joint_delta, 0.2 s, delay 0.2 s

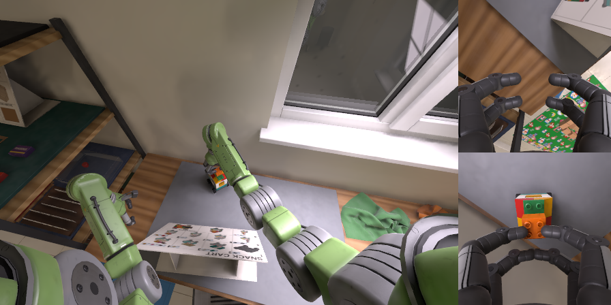R joints -25 23 29 47 140 119 48, 572 36 168, 4 3 -100, -45 89 1, 16, tips 18 -16 131, 18 16 131, -18 5 130, -18 -7 130. L joints 35 -30 62 78 55 -141 44, 357 393 180, 0 0 -100, -91 -42 0, 34, tips 19 25 130, 18 -25 131, -18 -25 130, -18 24 130. Torso joints 826. Base. Camera 109 -2 886, 61 -3 -79, -5 -100 0

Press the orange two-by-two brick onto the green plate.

R502510489490506495505485t500508495i500488494m500490494r500510494 Lt500500500i500499500m500500500r500500500 B500500500
